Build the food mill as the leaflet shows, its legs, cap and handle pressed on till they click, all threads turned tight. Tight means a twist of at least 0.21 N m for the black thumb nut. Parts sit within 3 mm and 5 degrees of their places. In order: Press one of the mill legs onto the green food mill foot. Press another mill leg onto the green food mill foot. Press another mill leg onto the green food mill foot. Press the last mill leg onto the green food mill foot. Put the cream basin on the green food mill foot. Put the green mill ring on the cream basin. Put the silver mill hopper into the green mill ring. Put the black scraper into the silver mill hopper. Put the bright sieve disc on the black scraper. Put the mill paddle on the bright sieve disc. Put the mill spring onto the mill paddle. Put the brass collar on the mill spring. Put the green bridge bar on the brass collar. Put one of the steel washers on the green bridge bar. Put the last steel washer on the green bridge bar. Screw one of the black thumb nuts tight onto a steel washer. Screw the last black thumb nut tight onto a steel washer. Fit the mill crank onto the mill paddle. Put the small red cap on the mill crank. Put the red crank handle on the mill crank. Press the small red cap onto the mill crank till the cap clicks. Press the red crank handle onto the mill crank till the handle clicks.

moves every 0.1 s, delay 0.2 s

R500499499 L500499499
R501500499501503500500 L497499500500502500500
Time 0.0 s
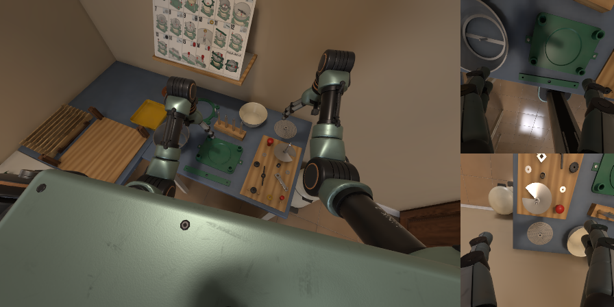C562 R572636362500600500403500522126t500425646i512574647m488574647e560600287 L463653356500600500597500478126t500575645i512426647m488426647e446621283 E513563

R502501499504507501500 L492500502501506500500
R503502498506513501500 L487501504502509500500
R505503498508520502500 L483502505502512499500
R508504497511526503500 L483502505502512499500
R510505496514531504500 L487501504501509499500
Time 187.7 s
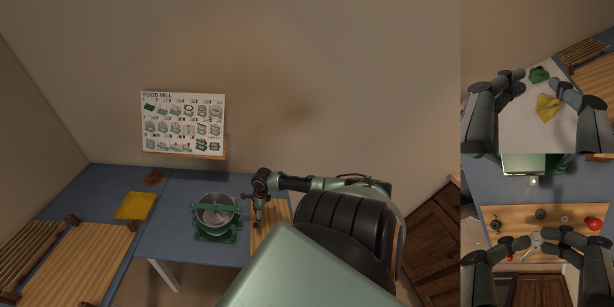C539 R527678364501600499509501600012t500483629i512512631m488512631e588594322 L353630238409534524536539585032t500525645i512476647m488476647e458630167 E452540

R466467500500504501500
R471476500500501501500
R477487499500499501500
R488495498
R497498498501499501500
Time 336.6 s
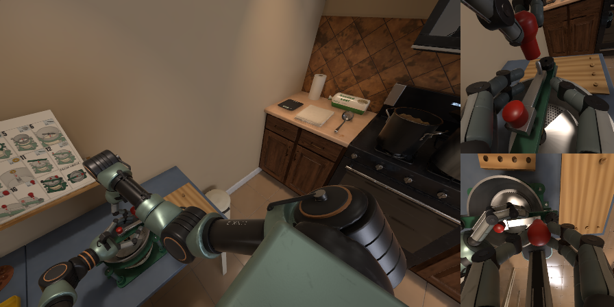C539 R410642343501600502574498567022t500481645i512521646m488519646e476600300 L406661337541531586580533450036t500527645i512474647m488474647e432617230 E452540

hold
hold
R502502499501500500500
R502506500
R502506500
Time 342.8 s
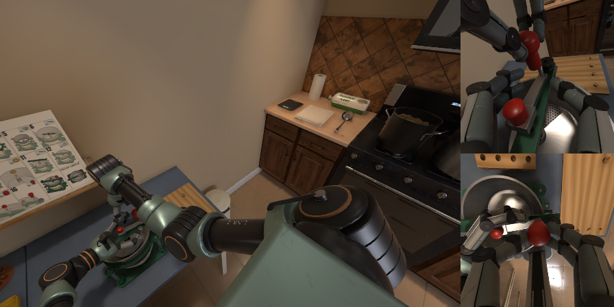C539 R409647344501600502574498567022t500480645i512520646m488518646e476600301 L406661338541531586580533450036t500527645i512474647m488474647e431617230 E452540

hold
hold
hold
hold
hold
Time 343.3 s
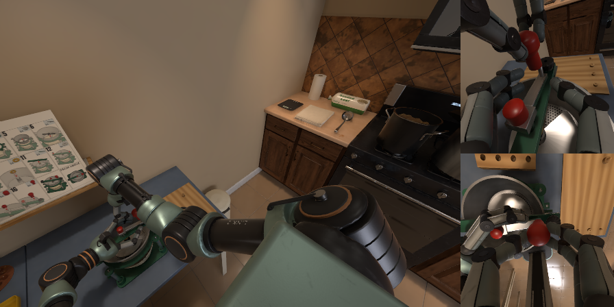C539 R409647344501600502574498567022t500480645i512520646m488518646e476600301 L406661338541531586580533450036t500527645i512474647m488474647e431617230 E452540

hold
hold
hold
hold
hold
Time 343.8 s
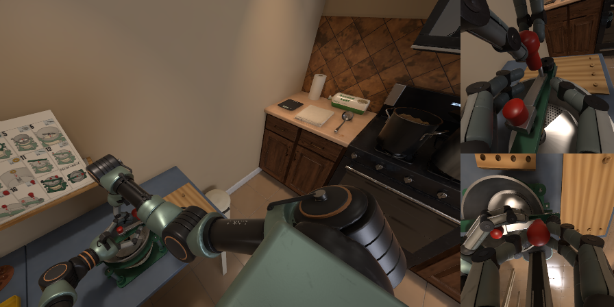C539 R409647344501600502574498567022t500480645i512520646m488518646e476600301 L406661338541531586580533450036t500527645i512474647m488474647e431617230 E452540

hold
hold
hold
Rt500530485m500477491
hold
hold
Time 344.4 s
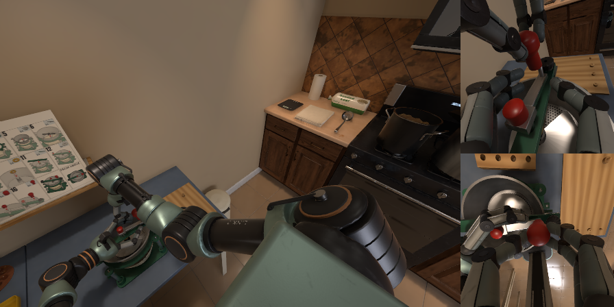C539 R409647343501600502574498567022t500480645i512520646m488518646e476600301 L406661338541531586580533450036t500527645i512474647m488474647e431617230 E452540

hold
hold
hold
hold
hold
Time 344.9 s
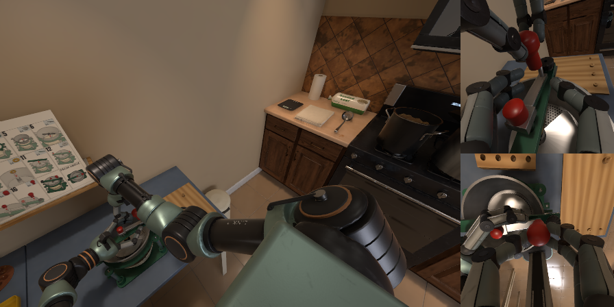C539 R409647343501600502574498567022t500480645i512520646m488518646e476600301 L406661338541531586580533450036t500527645i512474647m488474647e431617230 E452540

hold
hold
hold
hold
hold
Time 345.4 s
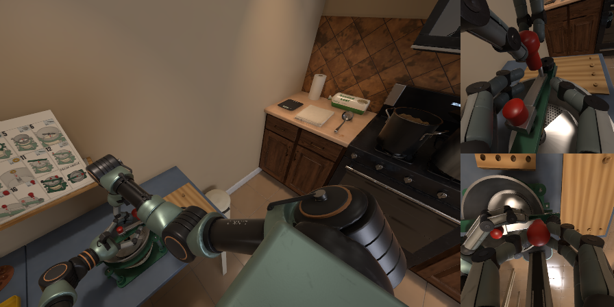C539 R409647343501600502574498567022t500480645i512520646m488518646e476600301 L406661338541531586580533450036t500527645i512474647m488474647e431617230 E452540

hold
hold
hold
hold
hold
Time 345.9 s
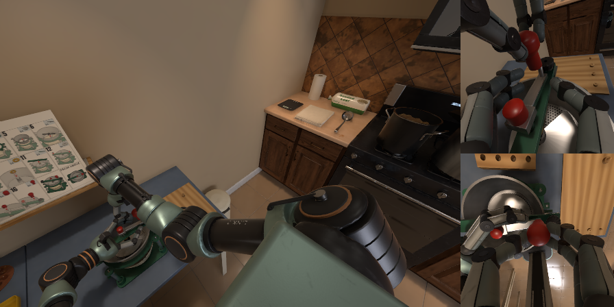C539 R409647343501600502574498567022t500480645i512520646m488518646e476600301 L406661338541531586580533450036t500527645i512474647m488474647e431617230 E452540

hold
hold
hold
hold
hold
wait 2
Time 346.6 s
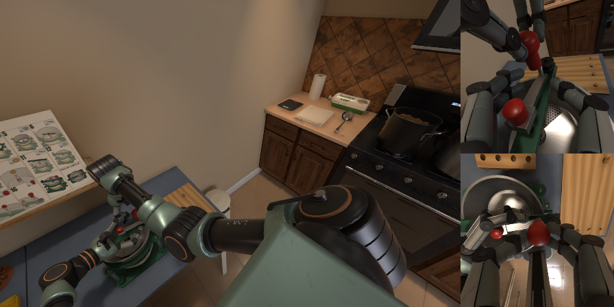C539 R409647343501600502574498567022t500480645i512520646m488518646e476600301 L406661338541531586580533450036t500527645i512474647m488474647e431617230 E452540

hold
hold
hold
hold
hold
hold
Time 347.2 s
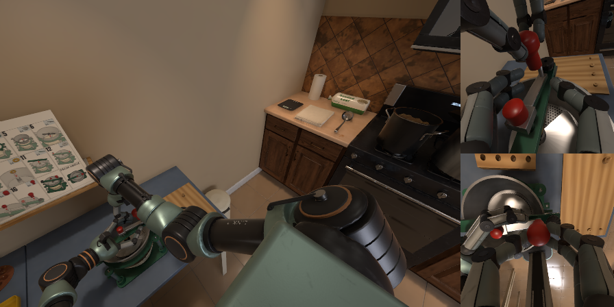C539 R409647343501600502574498567022t500480645i512520646m488518646e476600301 L406661338541531586580533450036t500527645i512474647m488474647e431617230 E452540

R502495499
R502489500499500500500
R504490501496499504500
R508494502494500507500
R510498502493500507500
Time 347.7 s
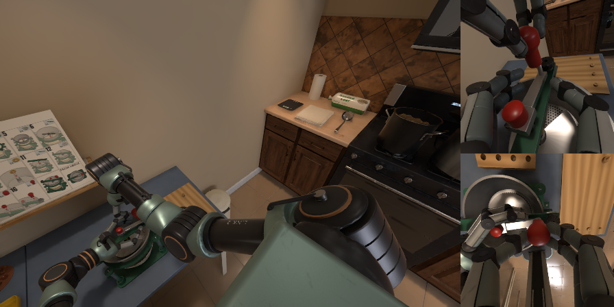C539 R410644343501600501574499567022t500480645i512520646m488518646e477601301 L406661338541531586580533450036t500527645i512474647m488474647e432617230 E452540

R509499502494500506500
R505499501496500504500
hold
hold
hold
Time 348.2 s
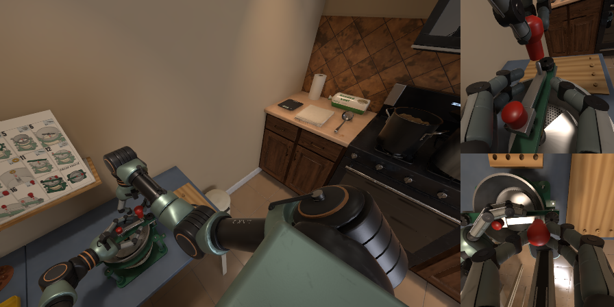C539 R412644344490599491573513567022t500480645i512520646m488518646e481605304 L406661337541531586580533450036t500527645i512474647m488474647e431617229 E452540

R501500499499500501500
R501502499498500502500
R502503500
R501503499499500501500
R500503498
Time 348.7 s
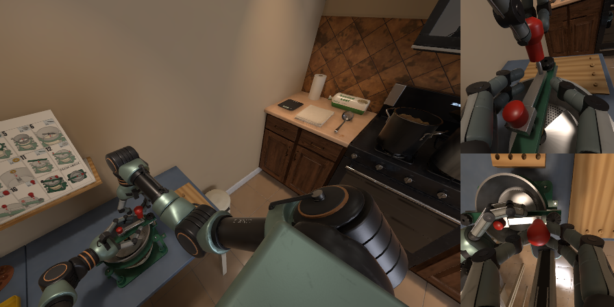C539 R412645344489599489573516566022t500480645i512520646m488518646e482605305 L406661338541531586580533450036t500527645i512474647m488474647e432617230 E452540

R500503498
R500503498
R500504498
R501505499
R501505499
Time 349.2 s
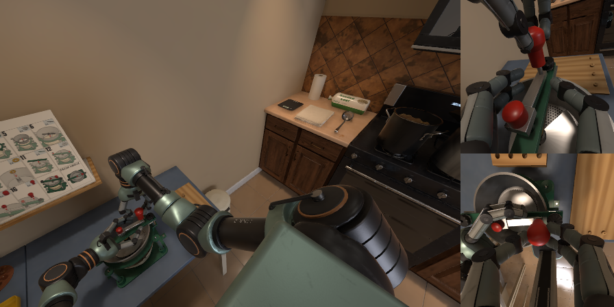C539 R412647344488599488573516566022t500480645i512520646m488518646e483605305 L406661337541531586580533450036t500527645i512474647m488474647e432617230 E452540

R500505498
R500504498
R501502499
R501500499
hold
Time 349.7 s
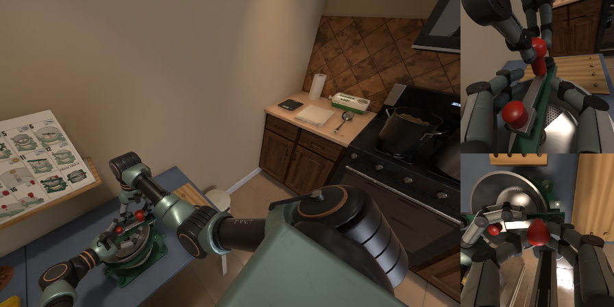C539 R412650344488599488573516566022t500480645i512520646m488518646e483606304 L406661337541531586580533450036t500527645i512474647m488474647e432617230 E452540

hold
Rt500524489i500478491m500482493
R501498499t500508497i500492498m500494498
Rt500499500i500501500m500501500
R501498499t500498500i500502500m500502500
Rt500497500i500503500m500503500
Rt500497500i500504500m500504500
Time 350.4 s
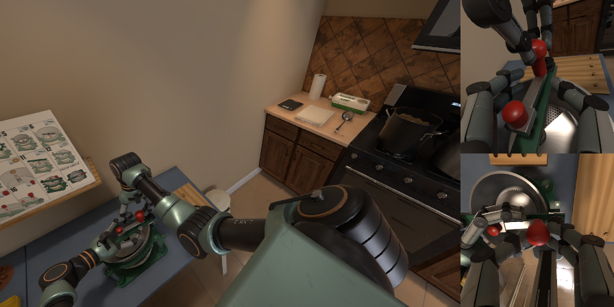C539 R412650344488599488573516566026t500478645i512522646m488520646e483606304 L406661337541531586580533450036t500527645i512474647m488474647e432617230 E452540

Rt500489500i500511500m500512500
Rt500491500i500508500m500510500
hold
hold
Rt500499500
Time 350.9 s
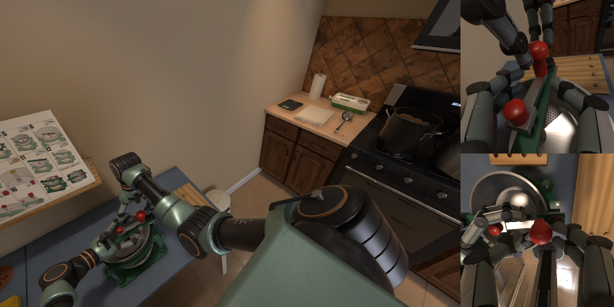C539 R412650344488599488573516566046t500468645i512531646m488531646e483606304 L406661337541531586580533450036t500527645i512474647m488474647e432617230 E452540

hold
hold
hold
R503487500 L497490496500501500500
R504476502500499500500t500504500i500496500m500496500 L492480492
R503476502501495500500t500505500i500495500m500495500 L489473488
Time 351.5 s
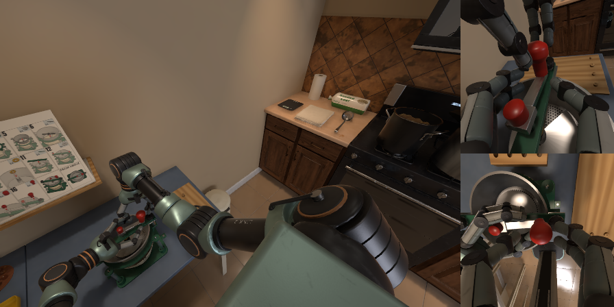C539 R412650344488599488573516566048t500467645i512532646m488532646e483606304 L406660337541531586580533450036t500527645i512474647m488474647e432617229 E452540

R502481500501489500500 L486470485
R501488499502481499500t500505500i500495500m500495500 L479477479
R500494498503474498500t500504499 L471486474
R499496498503468498500t500515496i500489498m500489498 L467493471
R499496498504463498500t500505499i500496499m500496499 L465496469
